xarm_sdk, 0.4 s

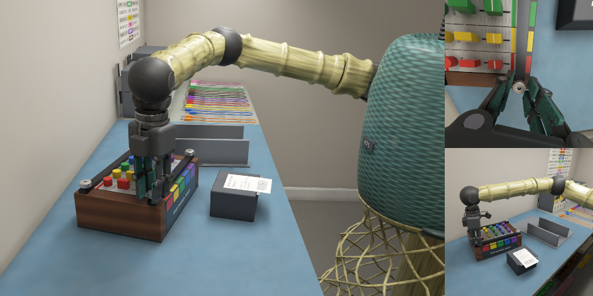R 765 195 126, 1 0 -100, -84 55 -1, 28. Base. Camera 708 902 511, -11 -92 -38, -99 10 4
arm.set_servo_cartesian([764.7, 194.9, 126.0, -179.7, 0.5, -123.3])
arm.set_gripper_position(212)
base.move(0.0, 0.0, 0.0)

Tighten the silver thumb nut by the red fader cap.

arm.set_servo_cartesian([764.3, 194.8, 125.5, -180.1, 0.2, -144.5])
arm.set_gripper_position(0)
